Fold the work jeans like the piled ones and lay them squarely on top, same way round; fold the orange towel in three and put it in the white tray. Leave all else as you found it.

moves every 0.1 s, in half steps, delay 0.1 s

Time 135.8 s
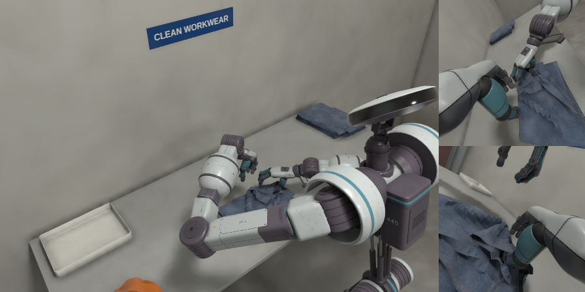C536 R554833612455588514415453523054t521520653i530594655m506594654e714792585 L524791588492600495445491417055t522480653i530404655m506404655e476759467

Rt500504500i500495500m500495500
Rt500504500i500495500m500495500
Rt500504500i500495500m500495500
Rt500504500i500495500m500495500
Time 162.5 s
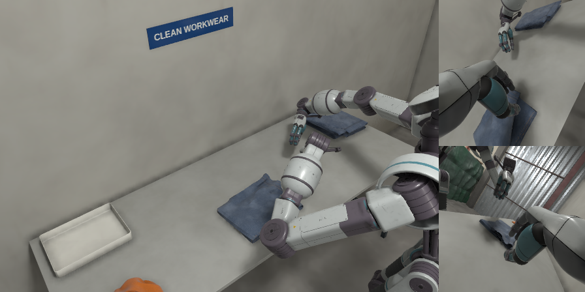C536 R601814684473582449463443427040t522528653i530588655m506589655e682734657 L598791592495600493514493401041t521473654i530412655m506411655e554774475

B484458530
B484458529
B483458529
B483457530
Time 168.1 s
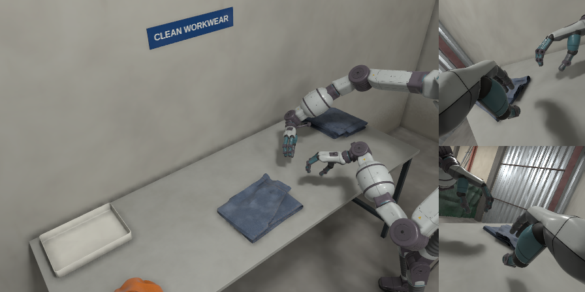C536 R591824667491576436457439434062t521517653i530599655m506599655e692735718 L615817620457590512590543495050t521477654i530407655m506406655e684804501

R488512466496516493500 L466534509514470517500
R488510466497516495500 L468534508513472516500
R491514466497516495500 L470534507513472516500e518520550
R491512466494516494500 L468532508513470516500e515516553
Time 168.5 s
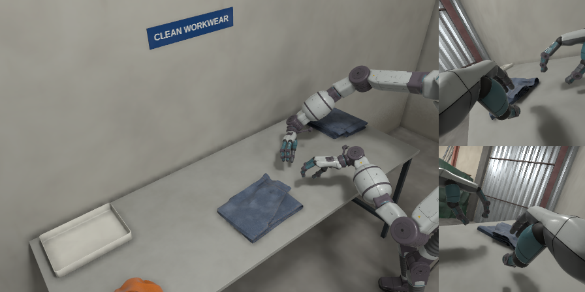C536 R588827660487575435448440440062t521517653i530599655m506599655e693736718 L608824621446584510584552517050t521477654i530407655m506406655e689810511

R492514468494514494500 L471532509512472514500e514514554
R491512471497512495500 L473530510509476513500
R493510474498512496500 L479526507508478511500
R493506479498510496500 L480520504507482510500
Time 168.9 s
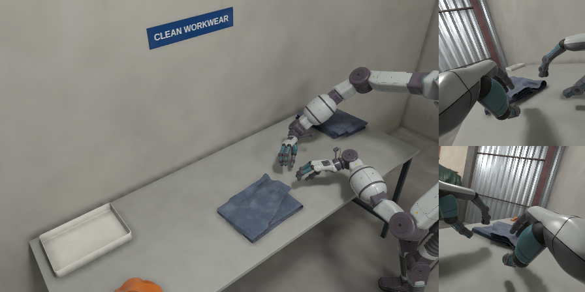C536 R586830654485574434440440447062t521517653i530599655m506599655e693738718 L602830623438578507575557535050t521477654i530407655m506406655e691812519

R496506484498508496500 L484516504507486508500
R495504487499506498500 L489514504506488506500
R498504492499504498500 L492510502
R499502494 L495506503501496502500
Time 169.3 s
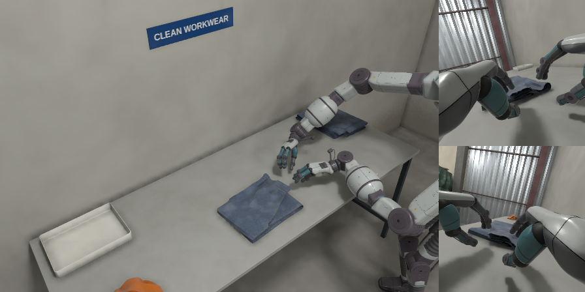C536 R585831650483574435435441451062t521517653i530599655m506599655e694739718 L598833623433574504567559546050t521477654i530407655m506406655e693813526

R499502498500502500500 L497502499501498502500
hold
R500500500
hold
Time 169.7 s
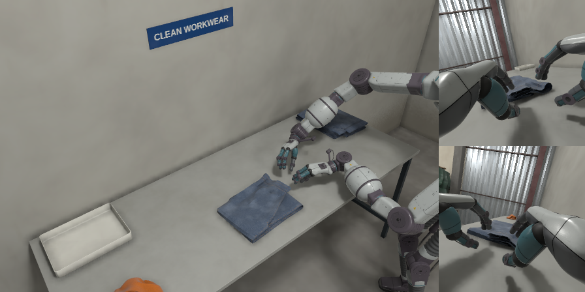C536 R585832649482573435435441452062t521517653i530599655m506599655e694740718 L597834623432573503565559547050t521477654i530407655m506406655e693813527

L498500501
L496502500t500504500i500496500m500497500
L493504499m500496500
L486506496
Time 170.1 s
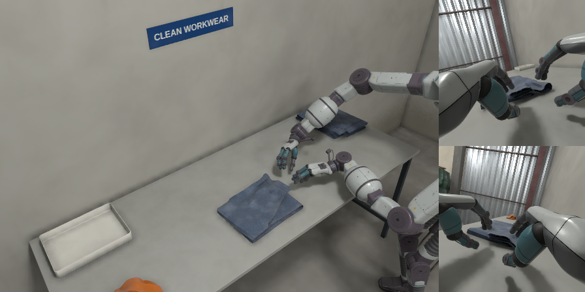C536 R585832649482573435435441452062t521517653i530599655m506599655e694740718 L597834624432573503565559547054t521479654i530405655m506405655e693813527

L480510493
L473514492
L467516490e486492499
L466512489e483490498
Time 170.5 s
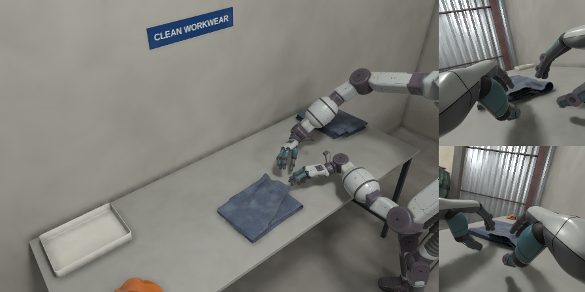C536 R585832649482573435435441452062t521517653i530599655m506599655e694740718 L591837622432573503565559547058t521481654i530403655m506402655e691812527

L467512486e486492496
L467510486e488492495
L468508483
L468502483
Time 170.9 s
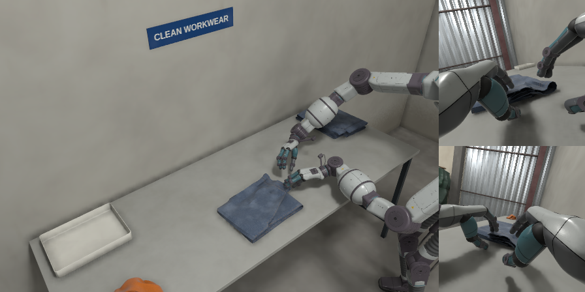C536 R585832649482573435435441452062t521517653i530599655m506599655e694740718 L585839619432573503565559547058t521481654i530403655m506402655e689810527

L470504482
L471502480
L471502480
L473502480
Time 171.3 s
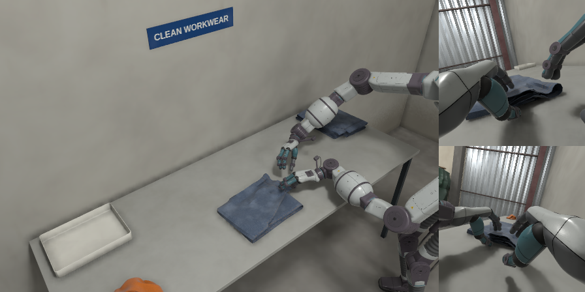C536 R585832649482573435435441452062t521517653i530599655m506599655e694740718 L578840615432573503566559547058t521481654i530403655m506402655e687809525

L478502485
L484500488
L489500492
hold
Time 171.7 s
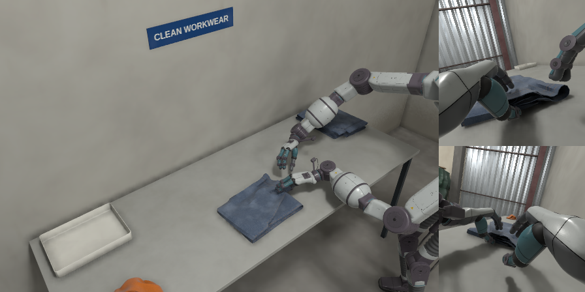C536 R585832649482573435435441452062t521517653i530599655m506599655e694740718 L574840612432573503566559547058t521481654i530403655m506402655e686808523

hold
Lt500500499
hold
Lt500497500i500502500m500502500
L501498502t500495500i500505500m500505500
L504498503i500506500m500505500
L504498503t500496500i500506500m500505500
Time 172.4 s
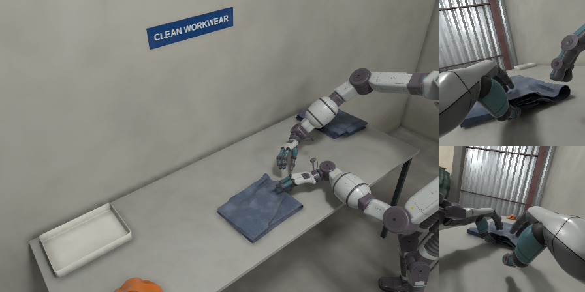C536 R585832649482573435435441452062t521517653i530599655m506599655e694740718 L574840612432573503566559547051t521478653i530407655m506406655e686808523

L504498503t500496500i500506500m500505500
Li500506500m500505500e495496498
L504498503t500497500i500506500m500505500
L503498501t500496500i500506500m500505500
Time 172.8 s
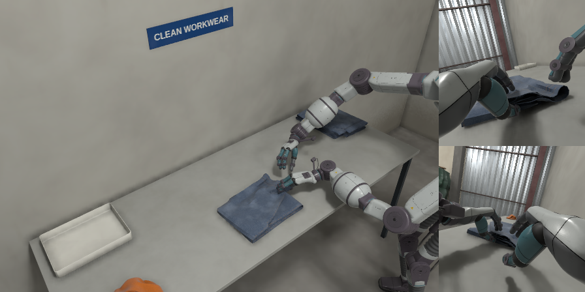C536 R585831649482573435435441452062t521517653i530599655m506599655e694740718 L575839613432573503565559547040t522474653i530414655m506412655e685808523

L504498503i500506500m500505500
L504498503t500496500i500506500m500505500
L504496503t500496500i500506500m500505500
L504498503t499496500i500506500m500505500
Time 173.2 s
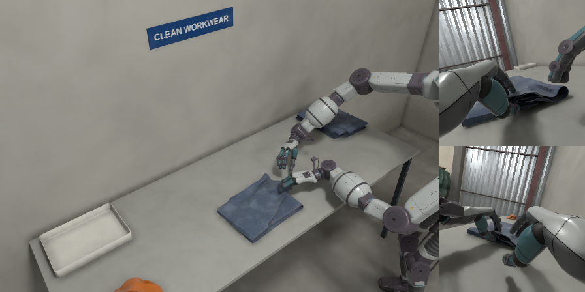C536 R585832649482573435435441452062t521517653i530599655m506599655e694740718 L576839613432573503565559547031t522471653i530421655m506418655e685808523

Lt499495500i500507500m500505500
L504498503t500495500i500507500m500505500
L504498503t500495500i500507500m500505500
L504498503t500495500i500507499m500506500
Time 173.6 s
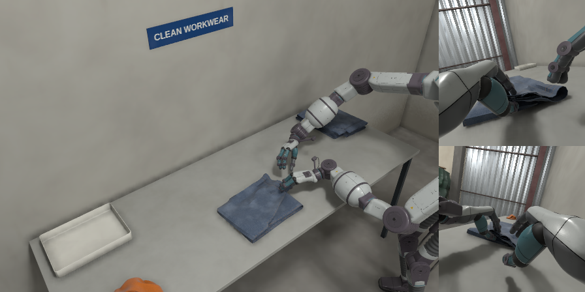C536 R585832649482573435435441452062t521517653i530599655m506599655e694740718 L576838614432573503566559547017t521465653i530430655m506424655e686808524

L504498503t500495500i500508499m500506500
L504498503t500494500i500507499m500506500
L504498503t500494500m500506499
Lt500492499m500507499
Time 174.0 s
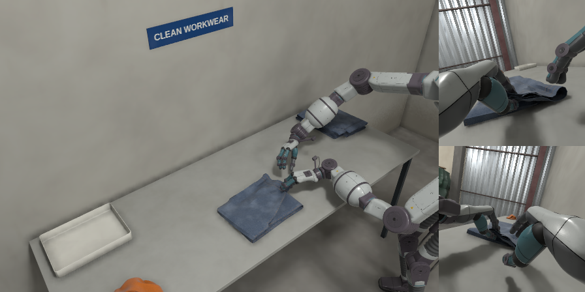C536 R585832649482573435435441452062t521517653i530599655m506599655e694740718 L577838614432573503565559547008t522461654i530435656m506430656e686808524

Lt500497499m500507499
Lt500497499m500507499
Lt500490498i500507498m500503498
Lt501480494i499513495m500505496
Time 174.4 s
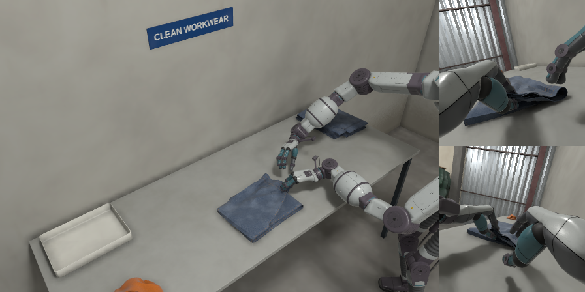C536 R585832649482573435435441452062t521517653i530599655m506599655e694740718 L577838614432573503565559547006t521462654i530436655m506435656e686808524

Lt502472491i499518493m501508495
Lt502472490i499520492m501509495
hold
hold
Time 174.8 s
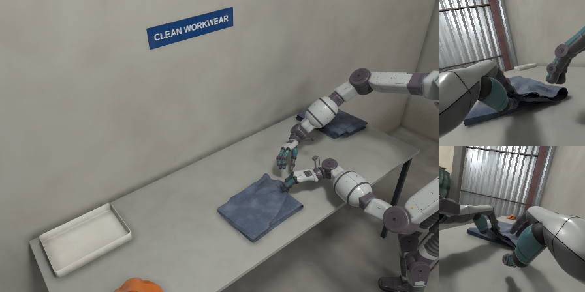C536 R585832649482573435435441452062t521517653i530599655m506599655e694740718 L577838614432573503565559547002t521459654i529436655m506435655e686808524

hold
L502496499
L503492496
L503488489500502500500
L508486485500506500500
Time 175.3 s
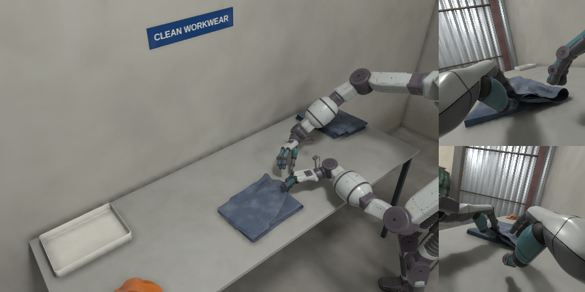C536 R585832649482573434435441452062t521517653i530599655m506599655e694740718 L577836613432573503566559547002t521459654i529436655m506436654e686808522

L510488481500506500500
L510494481500506500500
L512498480500506500500
L514502479500504500500
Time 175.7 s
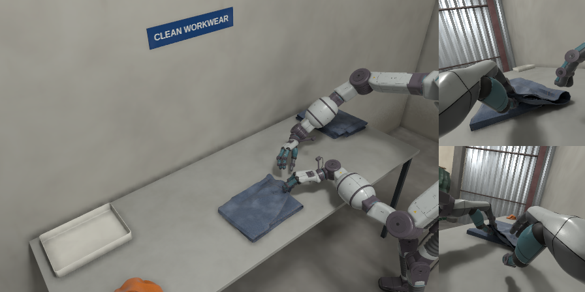C536 R585831649482573435435441452062t521517653i530599655m506599655e694740718 L579835610432573506568559544002t521459654i529436655m506436654e687808517

L515502481500504500500e504500466
L512504480500504500500
L509502484500504500500
L508502489
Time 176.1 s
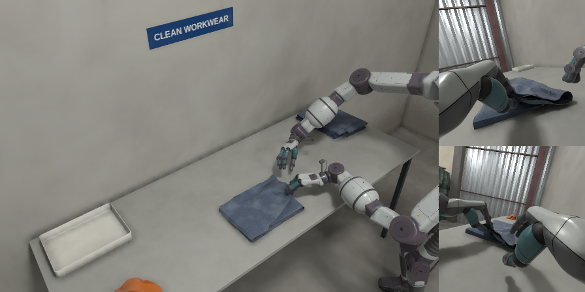C536 R585832649482573435435441452062t521517653i530599655m506599655e694740718 L582836606432573508569559542002t521459654i529436655m506436654e688809509

hold
hold
hold
hold
hold
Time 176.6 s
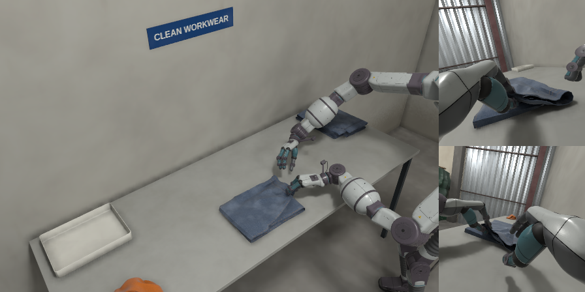C536 R585832649482573435435441452062t521517653i530599655m506599655e694740718 L583836605432573509569559542002t521459654i529436655m506436654e689809508

R501502497
R501504493
R499506485
R497510479500502500500
R495514471
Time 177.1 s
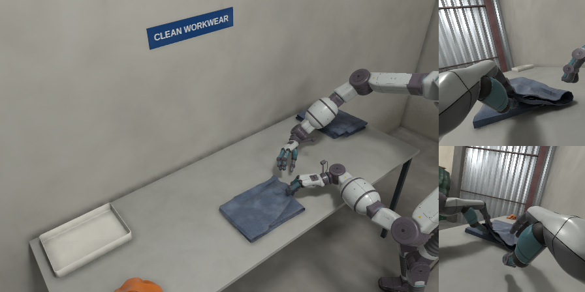C536 R584833647482573435434441452062t521517653i530599655m506599655e694741717 L583836605432573509569559542002t521459654i529436655m506436654e689809508

R493516465500502500500
R490516460500502500500
R487516459500504500500e485514481
R485514460
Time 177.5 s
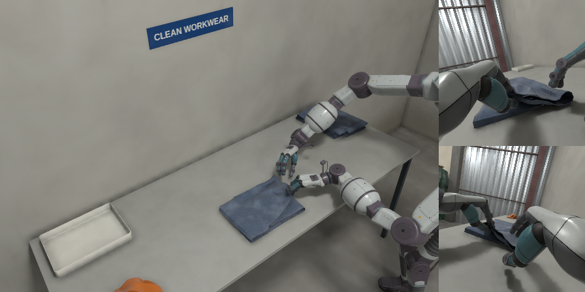C536 R582836639481573435433441454062t521517653i530599655m506599655e691744714 L583836605432573509569559542002t521459654i529436655m506436654e689809508

R483512461
R483512464500502500500
R483510464
R479506466
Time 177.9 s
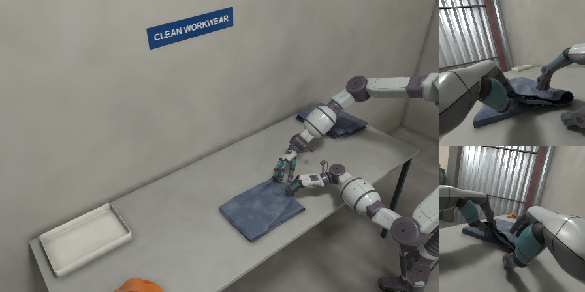C536 R579839631480573435433442454062t521517653i530599655m506599655e688747709 L583836605432573509569559542002t521459654i529436655m506436654e689809508

R476504468
R475504466
R473504467
R471502468
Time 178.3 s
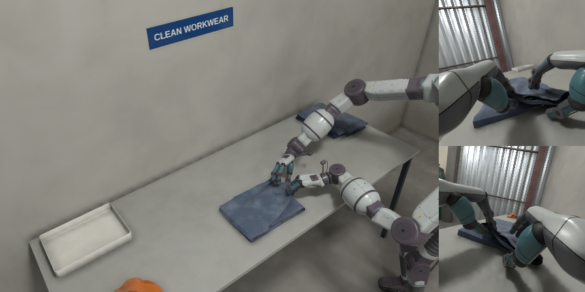C536 R574839625480573435433441455062t522517653i530599655m506599655e684749705 L583836605432573509569559542002t521459654i529436655m506436654e689809508

R472502470
R477502474
R481502481
R486502487
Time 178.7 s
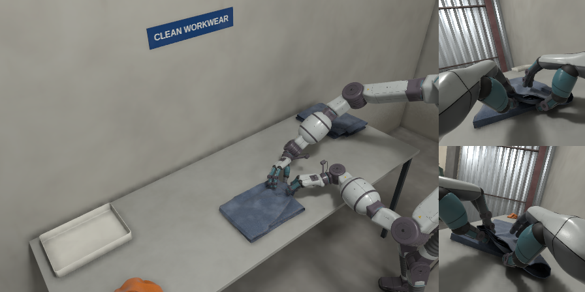C536 R568840619480573435433442454061t522517653i530599655m506599655e679751697 L583836605432573509569559542002t521459654i529436655m506436654e689809508

R489502492t499499500
hold
Rt498499500
hold
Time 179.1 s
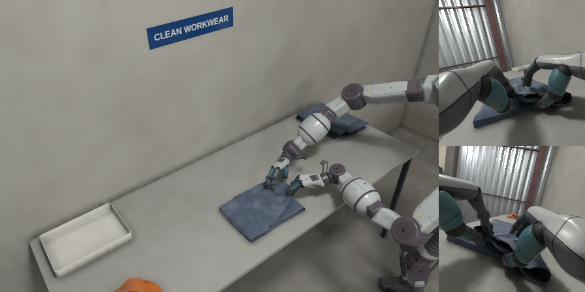C536 R567840618480574435433442454062t522517653i530599655m506599655e678751696 L583836605432573509569559542002t521459654i529436655m506436654e689809508

hold
Rt499504500i500496500m500496500
Rt499505500i500495500m500494500
Rt499505500i500494500
Rt499504500i500494500m500494500
Rt499504500i500494500m500494500
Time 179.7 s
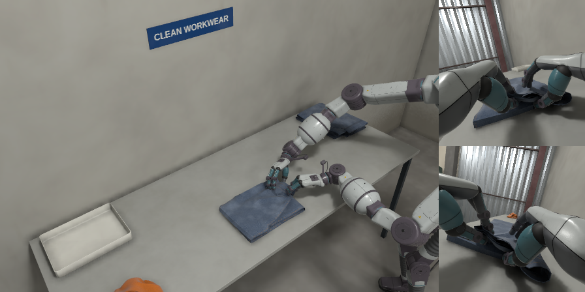C536 R567840618480573435433442455053t522520653i530593655m506593655e678751696 L583836605432573509569559542002t521459654i529436655m506436654e689809508

Rt500504500i500494500m500494500
Rt500505500i500494500m500494500
Rt500505500i500494500m500494500
Rt500506500i500493500m500494500
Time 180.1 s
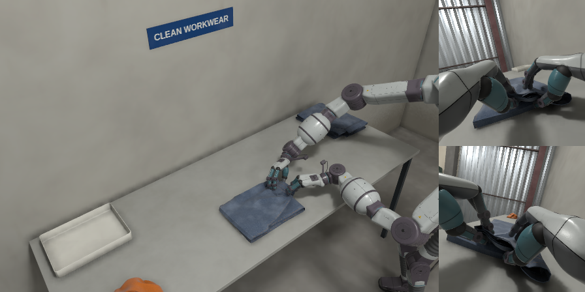C536 R567840618480573435433441455042t522523654i530585655m506585655e678751696 L583836605432573509569559542002t521459654i529436655m506436654e689809508

Rt500506500i500493500m500494500
Rt499507499i500493499m500494499
Rt499507499i500493499m500494499
Rt499507500i500494500m500494500
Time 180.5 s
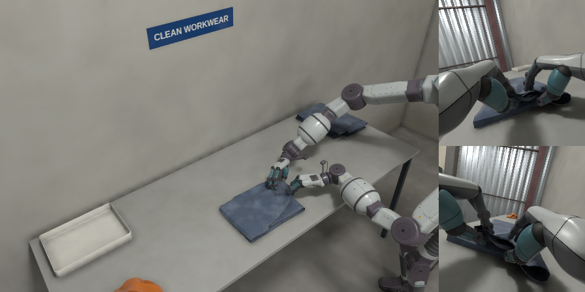C536 R567840618480573435433441455029t522528653i530577655m506578655e678751696 L583836605432573509569559542002t521459654i529436655m506436654e689809508

Rt500506500m500495500
Rt500506500i500495500m500495500
Rt500507500i500494500m500494500
Rt499508500i500494500m500494500
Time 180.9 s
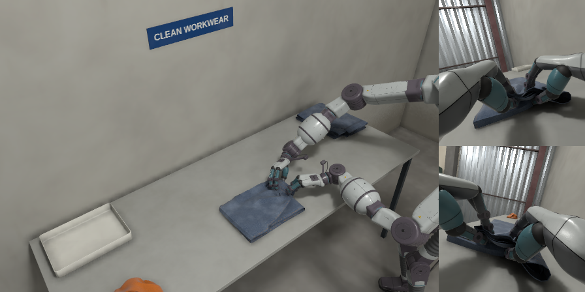C536 R567840618480573435433441455018t522533654i530571655m506572655e678751696 L583836605432573509569559542002t521459654i529436655m506436654e689809508

Rt499508499i500493499m500494499
Rt499503499i500492499m500493499
Ri500492499m500493499
Rm500493499
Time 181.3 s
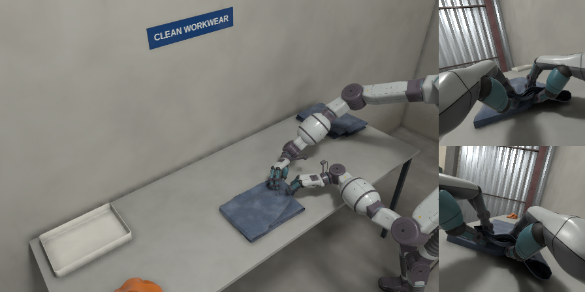C536 R567840618480573435433441455012t522534654i530566656m506567656e678751696 L583836605432573509569559542002t521459654i529436655m506436654e689809508

Rt500515497i500493497m500496497
Rt501525494i499488495m501494496
Rt502532491i499483493m501492495
hold
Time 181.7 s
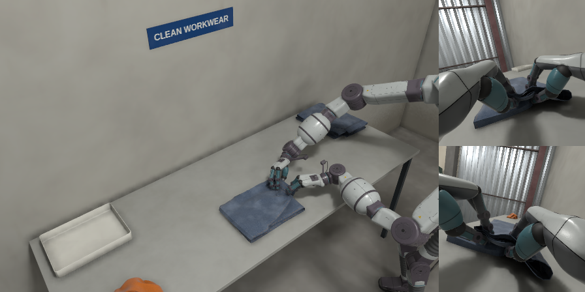C536 R567840618480573435433441455009t522536654i530564655m506566655e678751696 L583836605432573509569559542002t521459654i529436655m506436654e689809508

Rm500490495
R500502500t502529490i497482492
Rm501489495
hold
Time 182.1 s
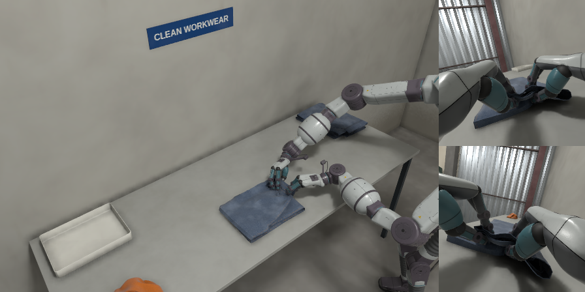C536 R567840618480573435433441455006t522537654i532563655m505565655e678751696 L583836605432573509569559542002t521459654i529436655m506436654e689809508

R500502500
R500504500
hold
Rt501530490
R499504498
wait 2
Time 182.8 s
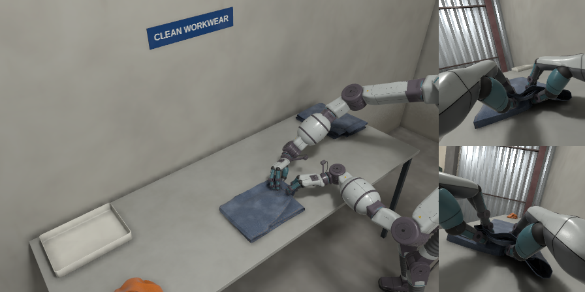C536 R567840618480573435433441455006t523537654i532563655m506565656e678752696 L583836605432573509569559542002t521459654i529436655m506436654e689809508

R500504500
hold
R500506500
hold
R499506498
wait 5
R498500501 L499498498
R498494501 L497492499
R497484499 L497486499
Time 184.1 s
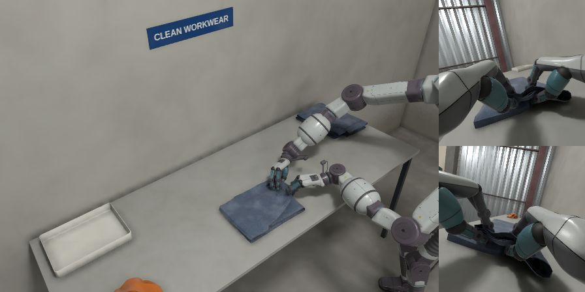C536 R567840618480573435433441455006t523537654i532563655m506565656e678752695 L583836605432573509569559542002t521459654i529436655m506436654e689809508

R498474496e499478510 L497480499
R499466498e498472513 L498476496
R499464498 L498474496
R500466500 L499476498
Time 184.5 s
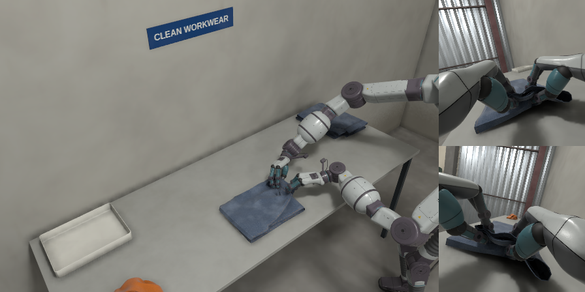C536 R566835618480573435433441455006t522537654i532563655m506565655e678747698 L582831605432573509569559542002t521459654i529436655m506436654e688808507

R498466501 L497478499
R496464502 L496476497
R499468498 L498478496e490492494
R502476499 L499484498
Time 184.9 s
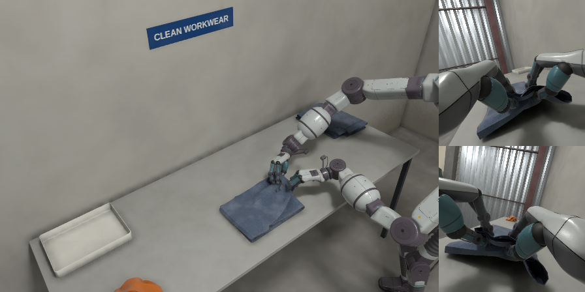C536 R566828617480573435433441455006t522537654i532563655m506565655e679743701 L581826604433573509569559542002t521459654i529436655m506436654e686807507

R500484500 L499490498
R501494502
L500500500
hold
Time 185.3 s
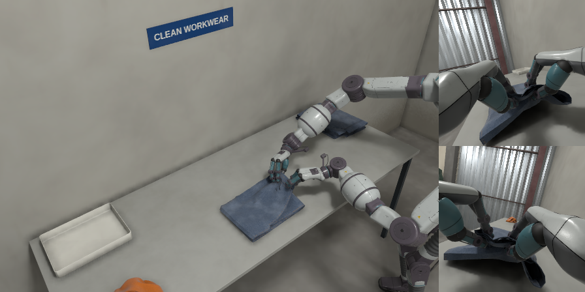C536 R566825617480573435433441455006t522537654i532563655m506565655e679741702 L581824604432573509569559542002t521459654i529436655m506436654e686807506

hold
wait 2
L504504503i500518493m500506497
L507508508t502486495i500505498m500495500
L507508508498500501500t500512500i499478502m500475502
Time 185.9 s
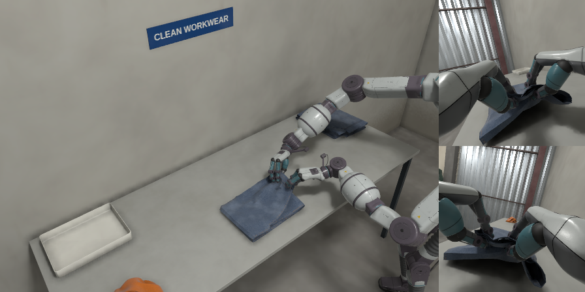C536 R566825617480573435433441455006t522537654i532563655m506565655e679741702 L581824604432573509569559542001t522459654i532437655m506437654e686807507

L505506504499500503500t499530500i498464501m500461501
L504506503499500503500t500533500i499460498m500470500
L504508503t500522499i500475497m500481499
L503506501498500501500t500508499
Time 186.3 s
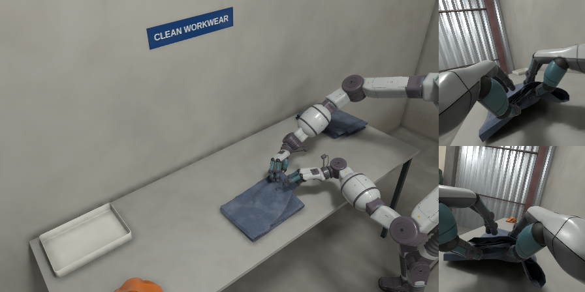C536 R566825617480573435433441455006t522537654i532563655m506565655e679741702 L582825605431572508568560542060t522483654i530404656m506402655e686807507

L501506502t500501500
L501508502499500503500
L501508502499498503500m500499500
L503510501
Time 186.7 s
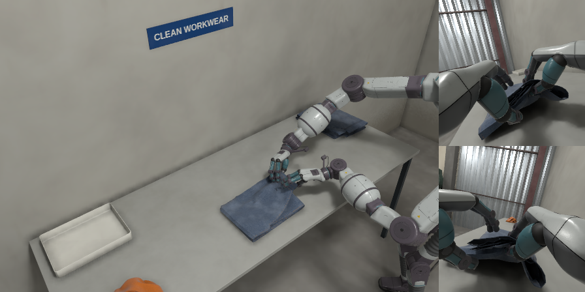C536 R566825617480573435433441455006t522537654i532563655m506565655e679741702 L582827606430571507567561541076t521491653i530394654m506394655e687808508

L503510501498500501500
L502512499
L499512498499500503500
L499512498
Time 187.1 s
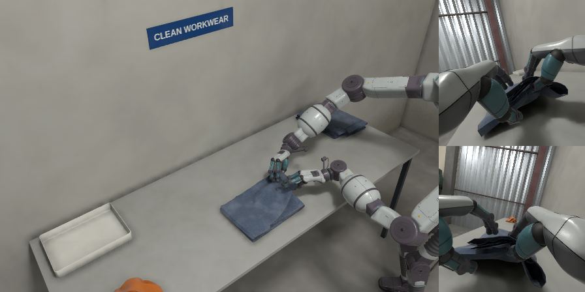C536 R566825617480573435433441455006t522537654i532563655m506565655e679741702 L583829606430571506567562541076t521490654i530394654m506394655e688808509

L499512498499500503500
L496512497
L496514497498498501500e496498500
L496514497498498501500
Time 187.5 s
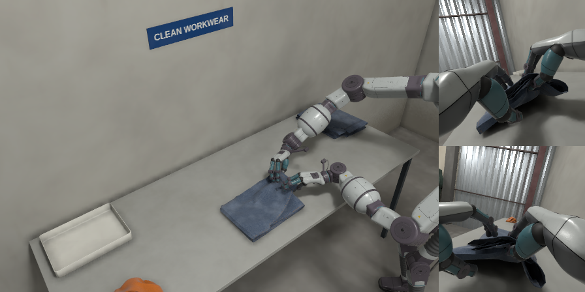C536 R566825617480573435433441455006t522537654i532563655m506565655e679741702 L582832605429570506566563541076t521490654i530394654m506394655e688809509

L496512497
L498512496499500503500
L497510495
L494510494498500501500
